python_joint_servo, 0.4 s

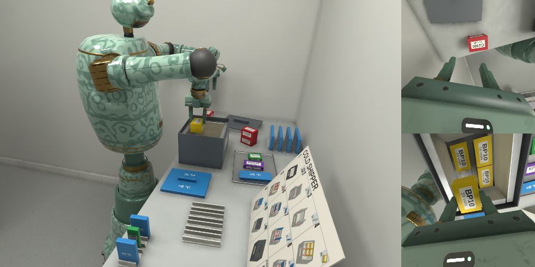R joints 103 7 -109 112 117 -83 45, 316 20 1063, 0 0 -100, 99 -14 0, 51. L joints 43 87 -42 108 122 -108 16, 356 480 1090, -1 -1 -100, -63 -78 1, 56. Torso joints 440. Base. Camera 401 -1016 1498, -6 90 -44, 100 8 2
right.servo_j([1.800, 0.117, -1.895, 1.956, 2.044, -1.457, 0.793])
right.gripper.move(0.051)
left.servo_j([0.747, 1.522, -0.737, 1.890, 2.132, -1.882, 0.275])
left.gripper.move(0.056)
torso.move(0.440)
base.move(0.000, 0.000, 0.000)

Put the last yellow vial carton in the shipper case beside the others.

right.servo_j([1.636, 0.097, -1.994, 1.899, 1.823, -1.376, 0.800])
right.gripper.move(0.049)
